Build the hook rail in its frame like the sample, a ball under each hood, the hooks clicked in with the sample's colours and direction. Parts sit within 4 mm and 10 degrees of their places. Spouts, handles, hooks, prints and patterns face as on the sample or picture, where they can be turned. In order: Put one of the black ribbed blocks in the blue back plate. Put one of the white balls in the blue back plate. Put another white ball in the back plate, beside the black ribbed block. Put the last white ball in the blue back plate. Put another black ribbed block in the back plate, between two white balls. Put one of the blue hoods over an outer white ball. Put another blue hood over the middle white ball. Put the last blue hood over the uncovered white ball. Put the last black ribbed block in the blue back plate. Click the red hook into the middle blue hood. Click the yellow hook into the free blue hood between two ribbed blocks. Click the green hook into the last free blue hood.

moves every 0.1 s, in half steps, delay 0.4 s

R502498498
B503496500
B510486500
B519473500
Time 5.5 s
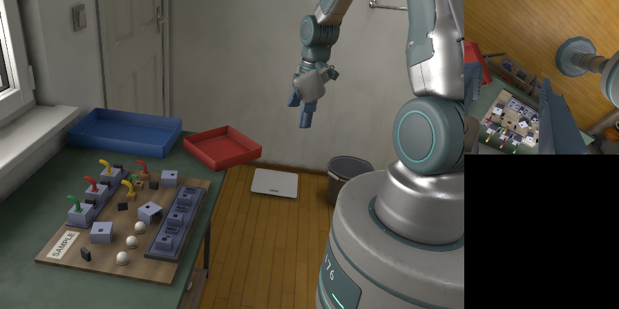C529 R559623510500600500520500402090e577486452

B527462500
B531457501
B531457501
B527462500
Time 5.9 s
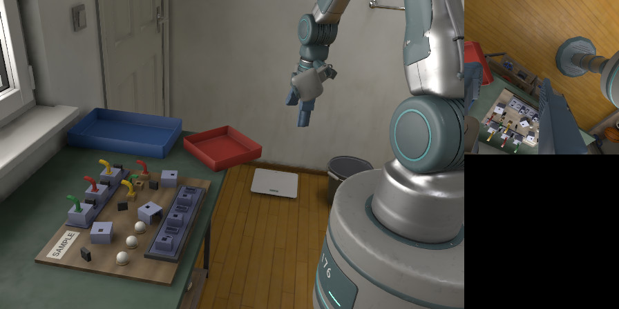C529 R557623513500600501520501402090e575486454

B520472500
B510486500
hold
hold
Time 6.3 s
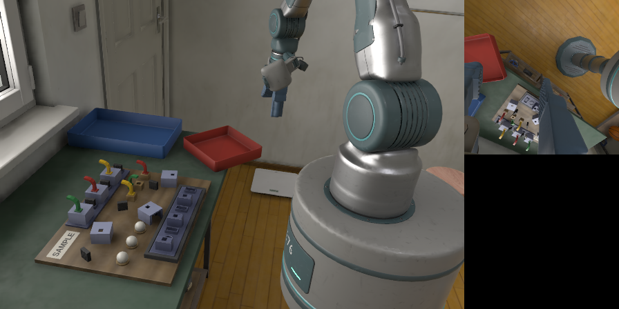C529 R539624529500600500520500402090e560486468

hold
hold
hold
hold
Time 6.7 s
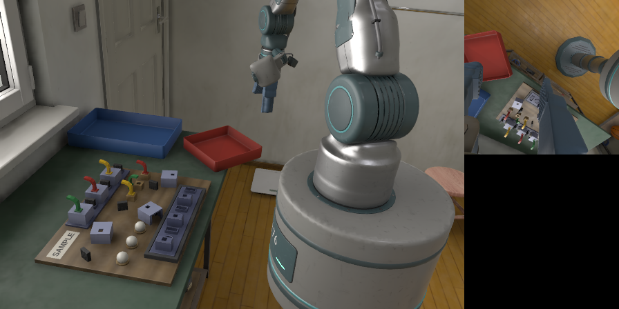C529 R535623532500600500520500402090e553485474

hold
R488502494500492500460
R468506487500484500460
R441514478500470500460
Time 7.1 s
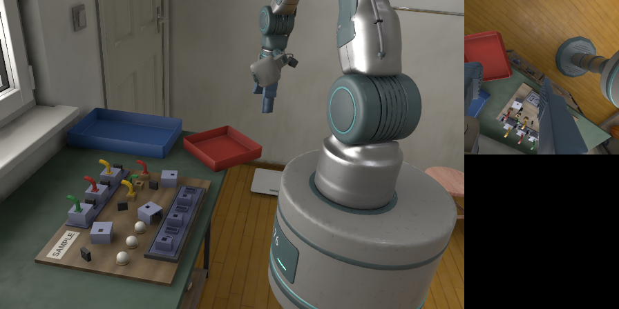C529 R535623533500600500520500402090e553486474

R421518469500460502468
R409522466500454502500
R405524464500452500500
R405526464500452500500
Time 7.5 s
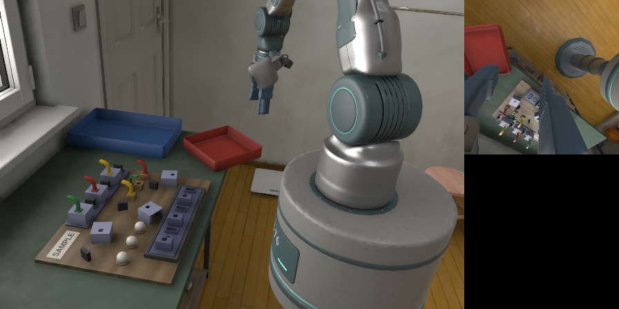C529 R531625531500600500528500404058e551486474

R405528464500452502500
R405528466500452502500
R407530464500452502500
R407530464500450502500
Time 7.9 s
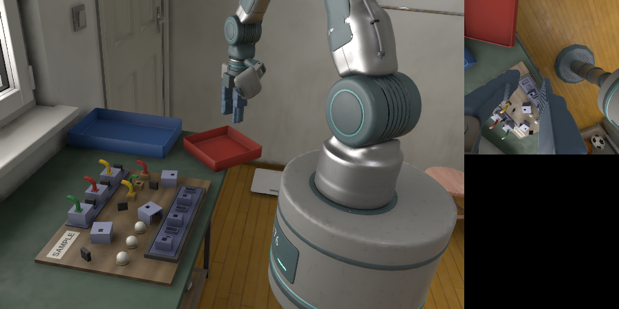C529 R511630524501600500558500419039e541489474

R407532464500452502500
R407534466500452502500
R409536466498452502500
R409538466498454502500
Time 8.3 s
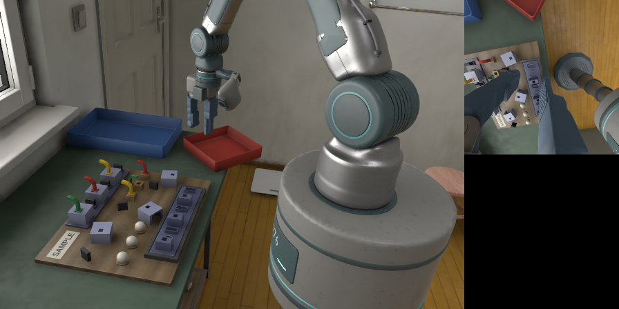C529 R490637517501600500583500444039e528495474

R409540466500454502500
R411544466500454502500
R413548467500454502500
R417556469500456504500
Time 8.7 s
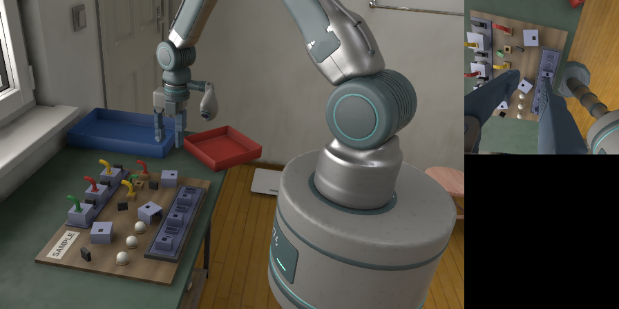C529 R470645510501600500597499477039e514503473

R421562471500460504500
R439564478500470502500
R459560484500478502500
R480544491
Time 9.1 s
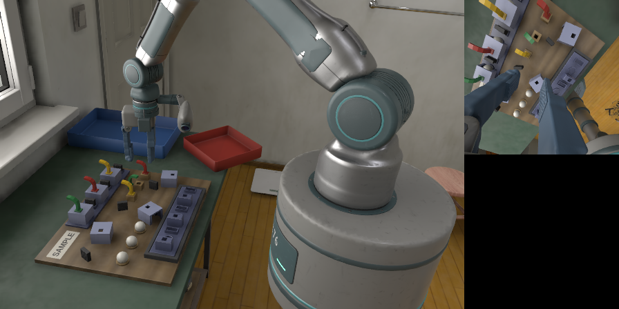C529 R450655503501600500599499511039e501514470

R494524496502496502500
R500508498
R502502498
hold
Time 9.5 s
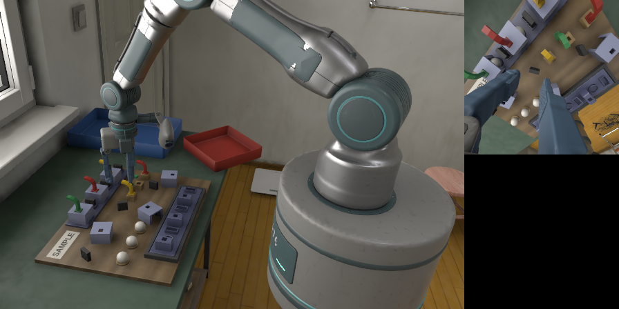C529 R438669499501600499595499532039e490528469

hold
hold
hold
hold
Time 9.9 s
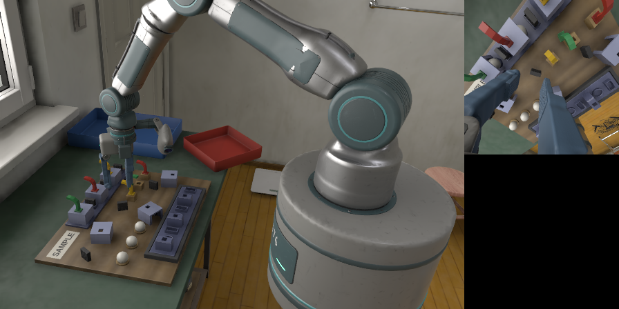C529 R438671499500600500595500533039e488531469

hold
hold
R504494498
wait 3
R504510496500502502500
R504526494
R504542496498502500500
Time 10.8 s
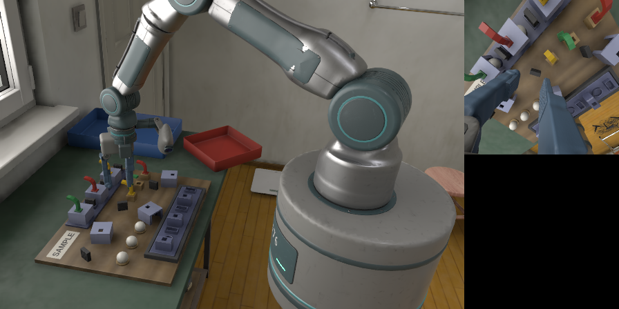C529 R438671499500600500595500532039e489531469

R502550498
R502552498
R502546498
R500536498
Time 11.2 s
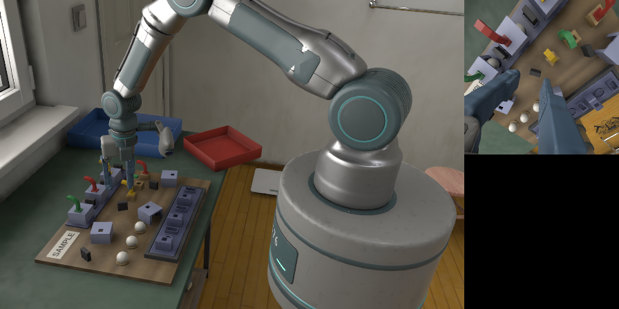C529 R438674499499600500595500531039e488533470

R500526498502500502480
R500514498
hold
hold
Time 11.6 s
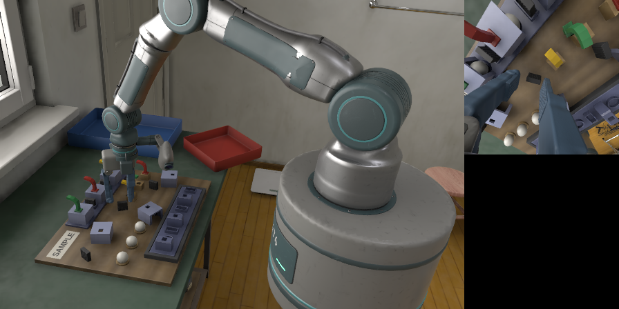C529 R438685498500600499595500531039e485542471

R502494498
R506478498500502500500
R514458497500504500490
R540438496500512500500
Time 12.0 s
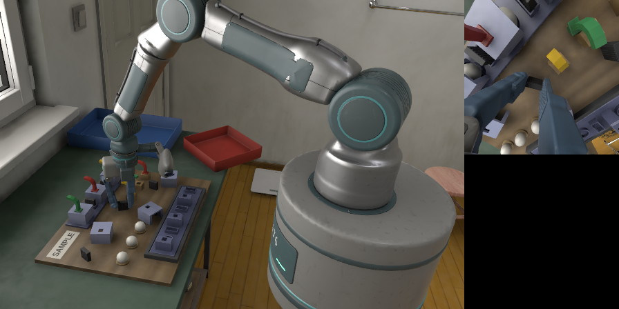C529 R438689498499600500595501531027e484545472

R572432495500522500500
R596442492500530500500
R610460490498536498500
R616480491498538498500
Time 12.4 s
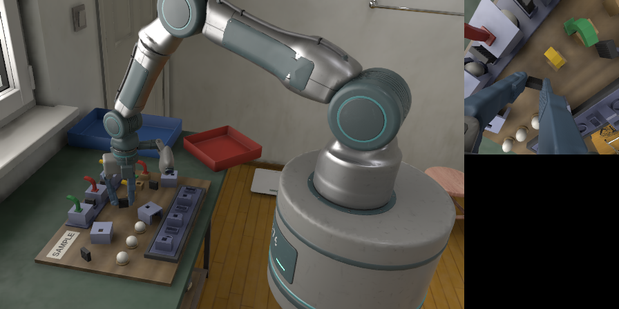C529 R439685498499600500595501530028e486541471

R616496491498538498500
R602512490500532498500
R580522491500526498500
R548524496500516498500
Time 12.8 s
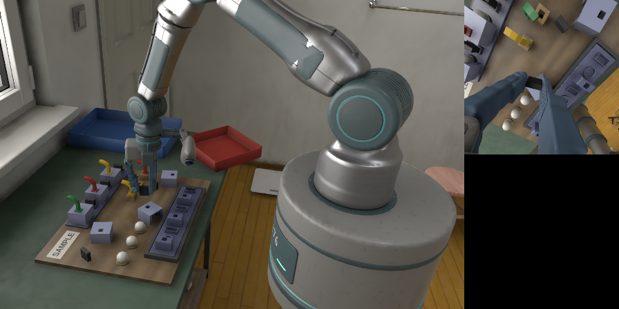C529 R457674497499600500600501510027e494524472

R522518499
R508510498
R504504496500500500500
hold
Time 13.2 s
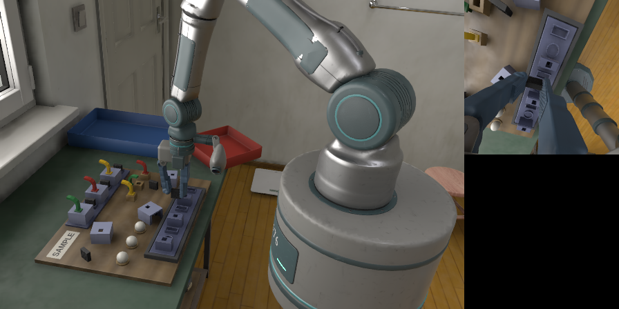C529 R478676495499600500599501486027e501520477

hold
hold
hold
hold
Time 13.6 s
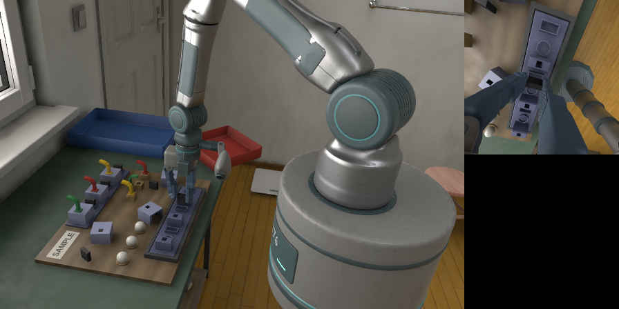C529 R481679495500600500599500483027e501523479

R500508500
R500520500
R500522498
R500518498
R502516500
R502518500500500498500
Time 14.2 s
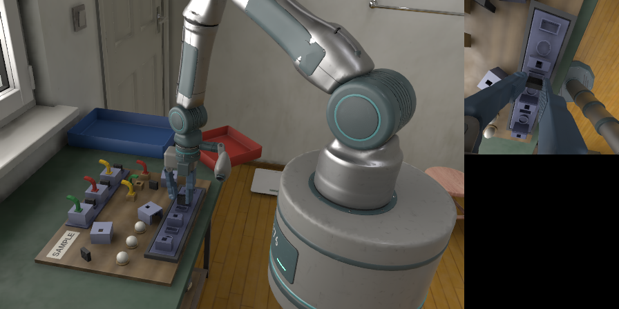C529 R481680495500600500598500483027e500523479

R502520498
R502520498
R502518498
hold
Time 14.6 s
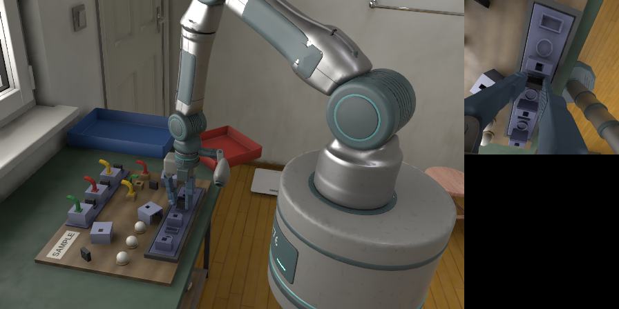C529 R480685495500600500598500483027e498528481

hold
R502508498
R502500498500500500510
R502498498500500500508
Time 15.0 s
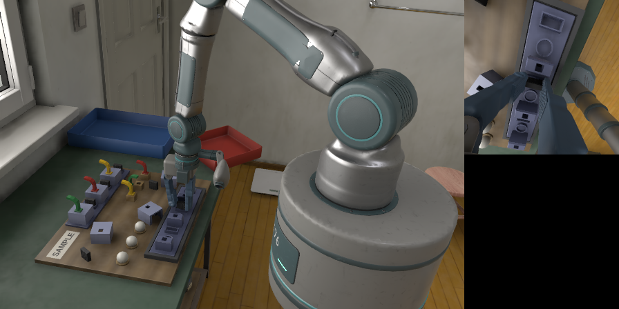C529 R480686495500600500598500483027e498529481

hold
hold
hold
R502494498
R504488498
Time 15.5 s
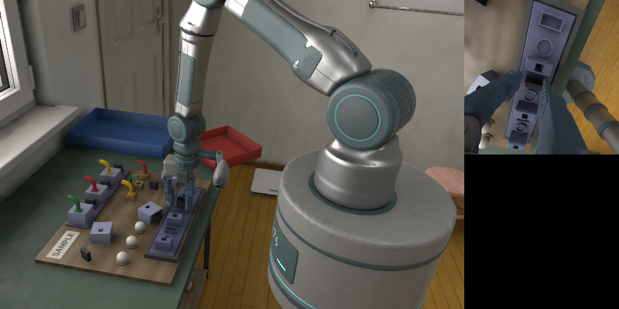C529 R480686495500600499598500483035e498529481

R504472498
R500458494500502502505
R473448475500510502500
R444448452500518500500
R423470433500522498500
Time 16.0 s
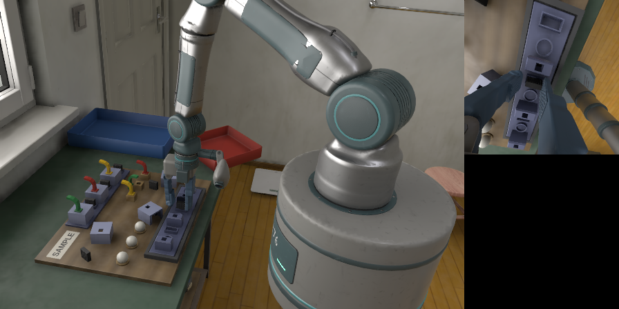C529 R480685495500600500598500483035e498528481

R415496427500524500500
R423514433500524500500
R436522445500520502500
R463522467500512502500
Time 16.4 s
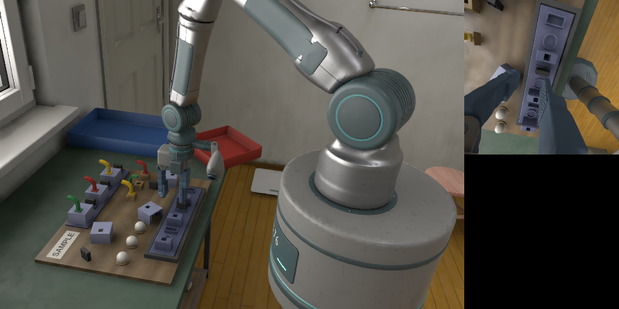C529 R475676490499600500597501476040e498520473

R483516483498506502500
R496508494
R500502498
hold
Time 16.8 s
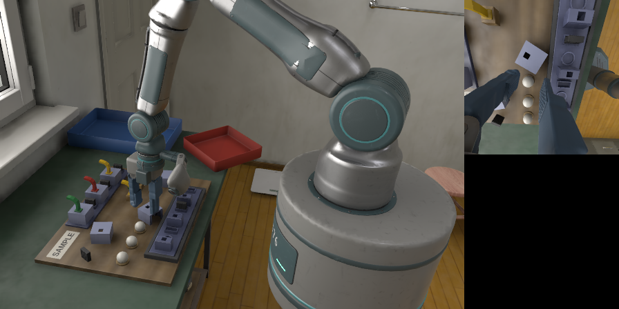C529 R458677476500600500592500460040e488524461

hold
R502498498
hold
hold
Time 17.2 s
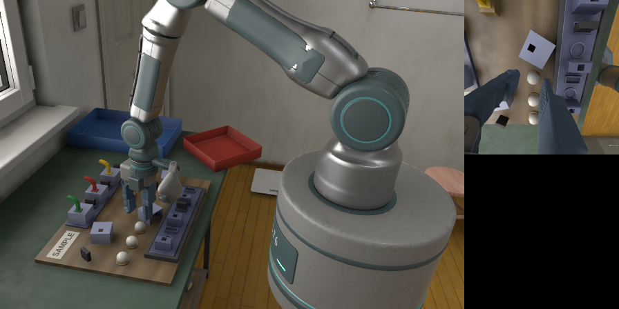C529 R455680474500600499591500458040e486527460

R502518498
R500540498502500500500
R498548500
R498540500500500500483
R500522500
hold
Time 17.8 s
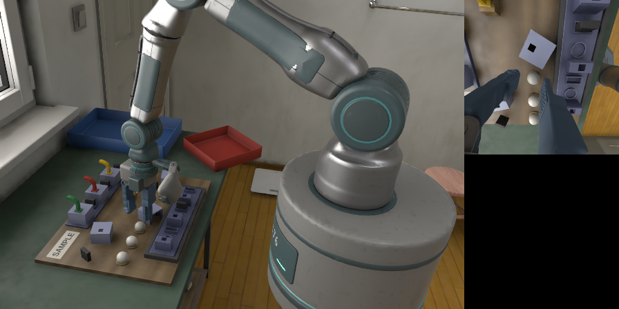C529 R455681474500600499591500458040e486528461

hold
R502494500
R502480500
R504460502500500500495
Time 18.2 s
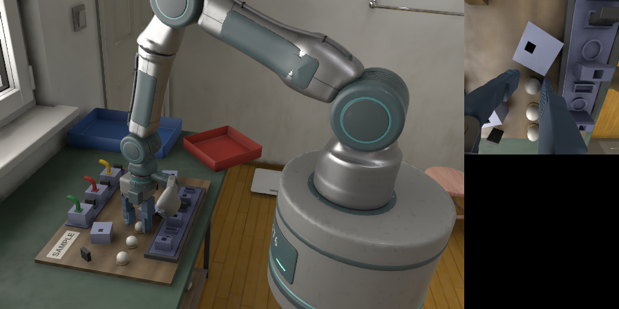C529 R455690474500600500591500458036e483536462

R512428510500498500500
R523408523500494500500
R540412548500490500500
R557434568500486500500
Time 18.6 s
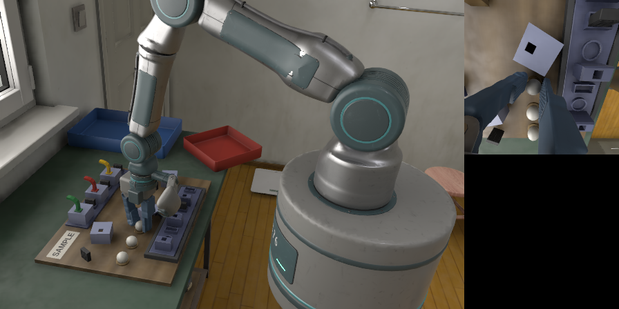C529 R455689475500600500591500458026e483535462

R569466585500484500500
R572494591502482498500
R573518589502482498500
R569530585502482498500
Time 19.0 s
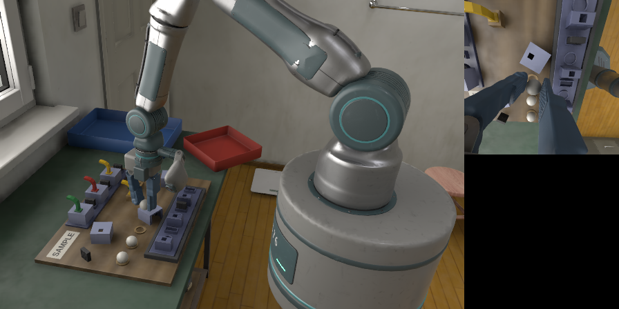C529 R459673480499600500592501462026e492520463

R557536570502486500500
R544536554502490500500
R527526531502494500500
R515516515
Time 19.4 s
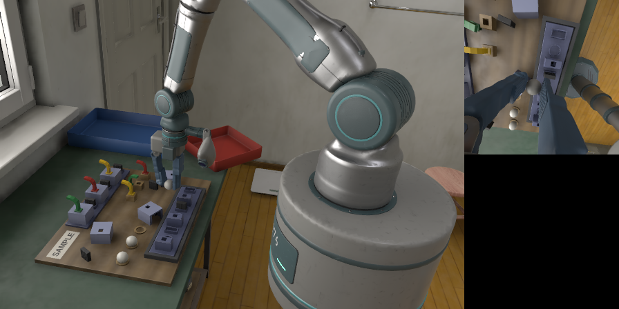C529 R474670499499600499597500474026e502518476

R506508504
R502504500500498500500
hold
R502496498500500500500
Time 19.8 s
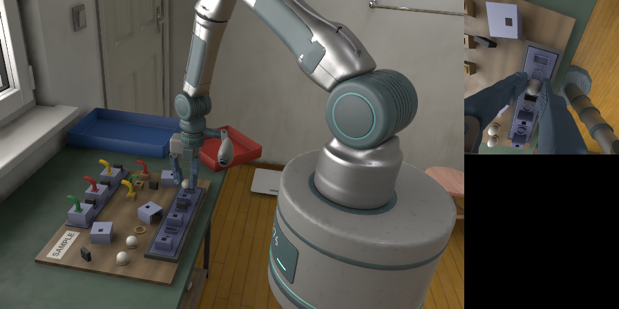C529 R483678511500600500598500482026e507524487

hold
hold
hold
R502510500
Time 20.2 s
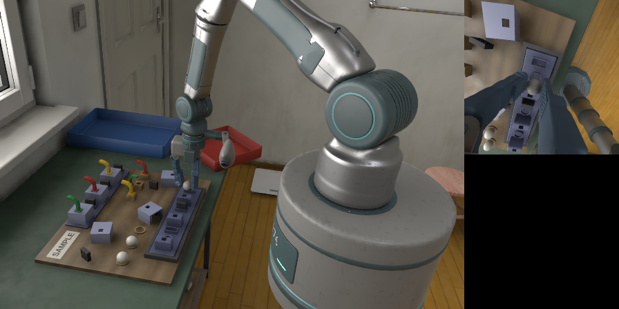C529 R483679512500600500599500483026e507525488

R500524500
R500528500
R502524498
R502518498
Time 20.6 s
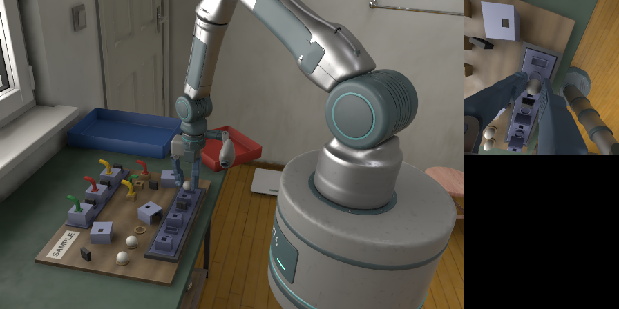C529 R483679512500600500599500483026e507525488

R502516498
hold
hold
hold
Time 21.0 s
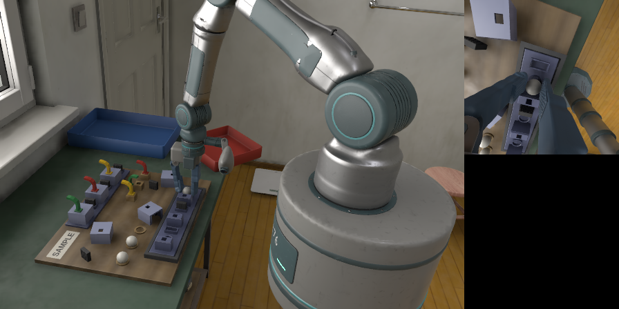C529 R483685512500600500599500483026e505530489

hold
R502498500500500500510
R502498500500500500509
hold
hold
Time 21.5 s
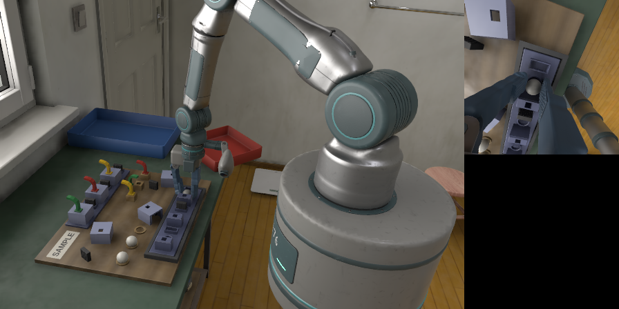C529 R483687512500600500599500483026e504532490

hold
R504494498
R506488498
R504474498
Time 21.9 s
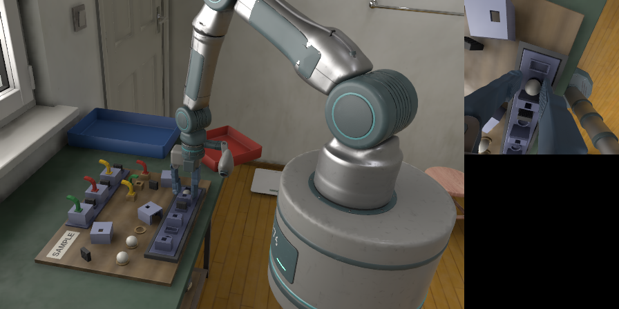C529 R483687512500600500599500483035e504532490

R502456496
R496428488
R489406476500500500505
R470412449
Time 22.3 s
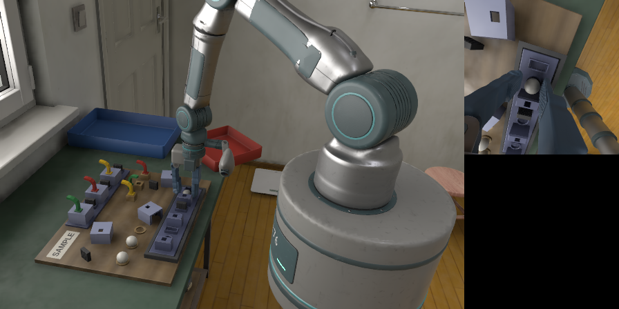C529 R484686512500600500599500483035e505532490

R455436422
R444470402
R440496396
R440518396
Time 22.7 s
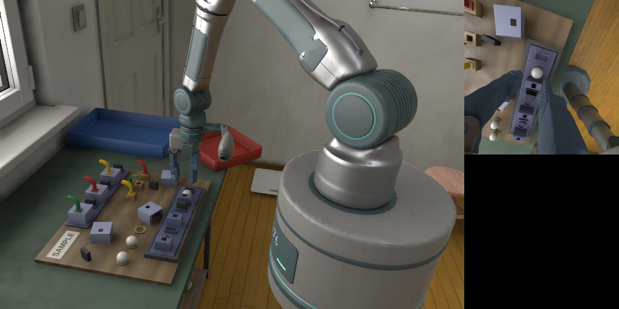C529 R482670508500600500598500483037e508520484

R442532398
R444544400
R446548406
R455548418
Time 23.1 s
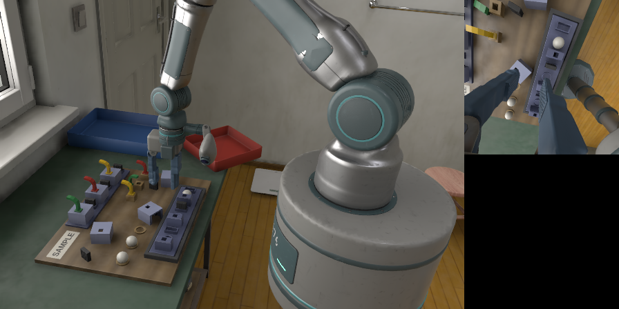C529 R469665488500600500598500483040e501513469

R464544437
R480532461
R491520482
R498508494500500502500
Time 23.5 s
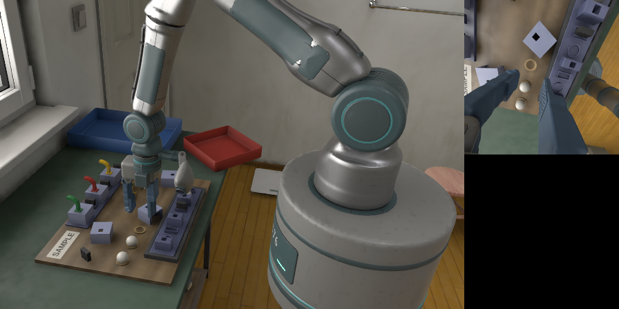C529 R457675468500600500598500483040e489520457

R500502498
hold
R502500498
hold
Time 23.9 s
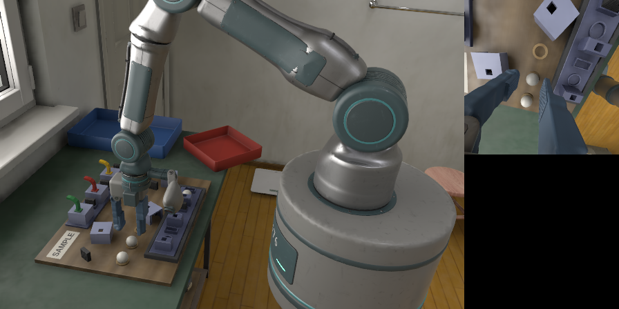C529 R453681461500600500598500483040e483526451

hold
hold
R500514498
R500532498
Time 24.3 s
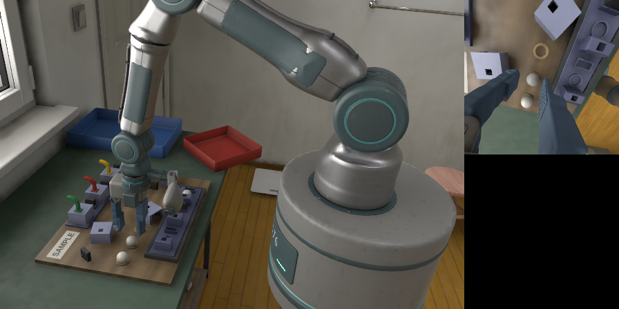C529 R453682460500600500599500483040e482527451

R498540498
R498532500
R500518500
hold
hold
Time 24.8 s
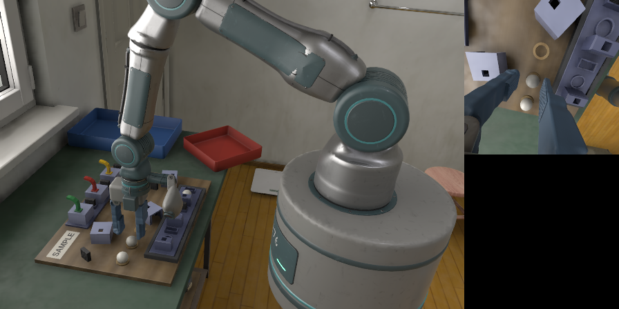C529 R452685460500600500599500483040e481530451

R502496498500500500483
hold
hold
hold
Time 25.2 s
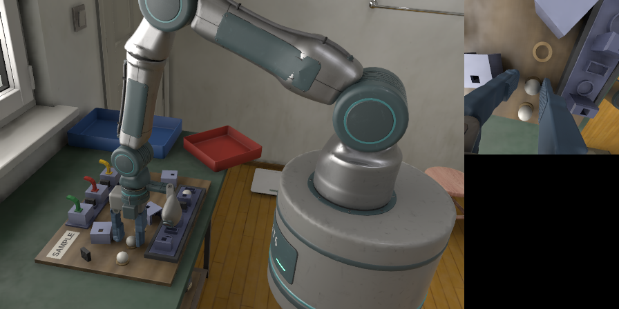C529 R452690461500600500599500483040e479535452

R502494500500500500495
R502482500
R508464504
R527448523
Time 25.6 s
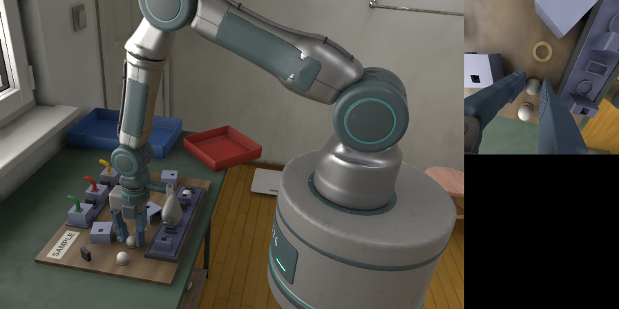C529 R452690460500600500599500483026e479535452

R546440544
R566444563
R575456571
R579474575
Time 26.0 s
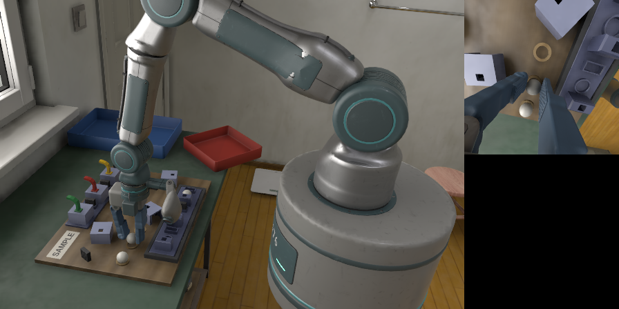C529 R452687461500600500599500483026e480532452

R577488573
R564504559
R546516542
R527518521
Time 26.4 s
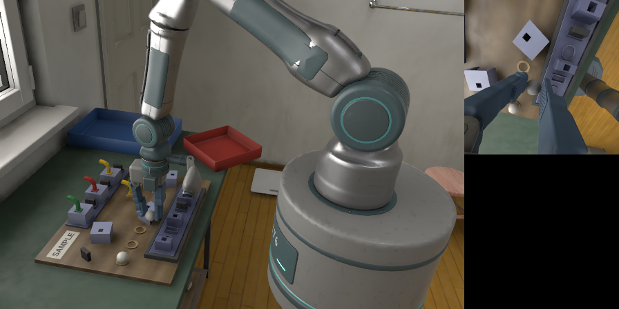C529 R465676473499600500599501483026e490521461

R512514508
R504506500
R502502500
hold
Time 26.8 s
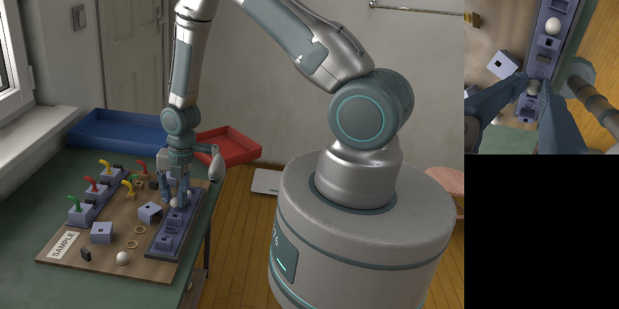C529 R478677486500600499599500483026e498520473

hold
R502498498
hold
hold
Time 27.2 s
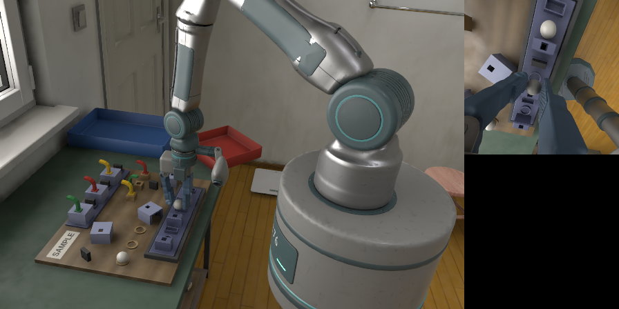C529 R479679487500600500599500483026e497522474

hold
R500510498
R500522498
R500528498
R502526498
R502520500
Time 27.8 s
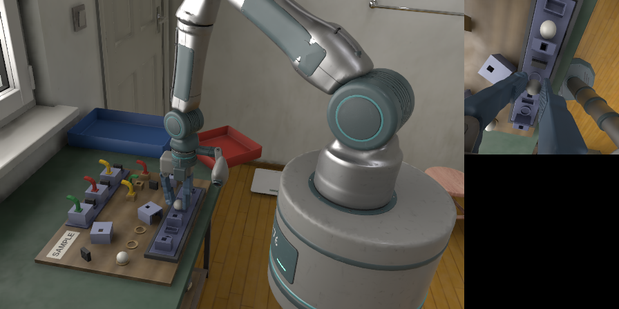C529 R479679487500600500599500483026e497522474

R502514500
R502506498
hold
R502498498
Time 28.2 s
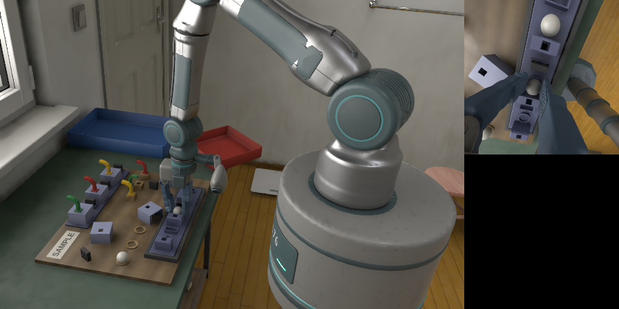C529 R479685487500600500599500483026e495527476

hold
hold
hold
R502498498500500500510
R502498498500500500509
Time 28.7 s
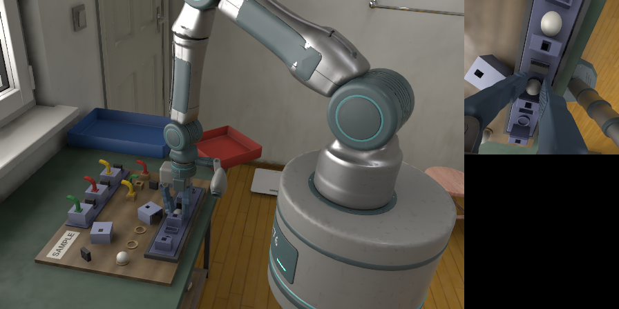C529 R479687487500600500599500483026e494529476

hold
hold
R502496500
R504492498
R504482498
